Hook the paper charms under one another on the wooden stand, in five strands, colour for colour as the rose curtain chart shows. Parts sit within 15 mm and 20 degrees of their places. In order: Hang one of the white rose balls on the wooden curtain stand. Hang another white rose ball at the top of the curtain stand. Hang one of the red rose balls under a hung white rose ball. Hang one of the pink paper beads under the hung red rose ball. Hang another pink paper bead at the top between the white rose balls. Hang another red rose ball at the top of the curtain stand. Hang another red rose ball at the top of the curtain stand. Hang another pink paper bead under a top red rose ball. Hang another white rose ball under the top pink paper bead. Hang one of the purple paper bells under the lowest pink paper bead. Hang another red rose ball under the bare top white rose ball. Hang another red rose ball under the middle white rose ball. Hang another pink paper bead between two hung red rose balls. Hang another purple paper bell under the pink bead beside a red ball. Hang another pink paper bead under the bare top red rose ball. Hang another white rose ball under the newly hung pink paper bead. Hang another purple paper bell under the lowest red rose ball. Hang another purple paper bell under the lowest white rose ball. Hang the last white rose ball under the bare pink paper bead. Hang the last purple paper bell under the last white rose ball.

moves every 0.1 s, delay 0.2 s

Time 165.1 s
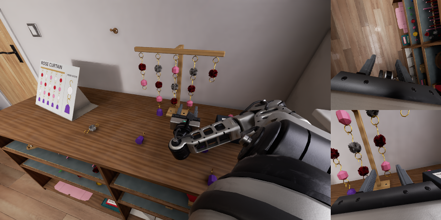C534 R528583371527489596596500473055e580562324 L399584239475594523567500574056e395548158 E453534

R510517489468497508500
R508518488468497508500
R509518487467498507500e494409504
R512519484464499507500e494411488
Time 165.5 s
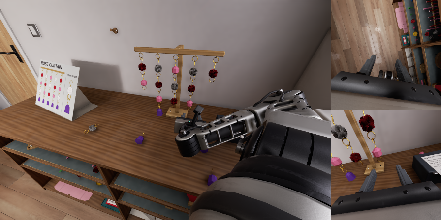C534 R532591363521537591597500477055e585537326 L398584239475594523567500574056e395548158 E453534

R515518482462500508500e496421475
R514518480462499508500
R511515482465499508500
R508511484469499507500e492473487
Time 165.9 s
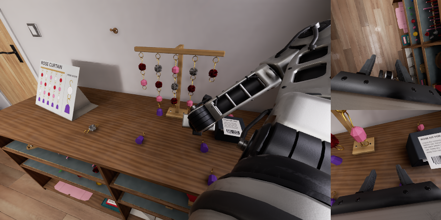C534 R537598357515576564598499479055e583509321 L399584239475594523567500574056e395548158 E453534

R508509486471498506500e504495492
R509510485470498506500e519518496
R508510483470498506500e519527502
R505508485475498505500
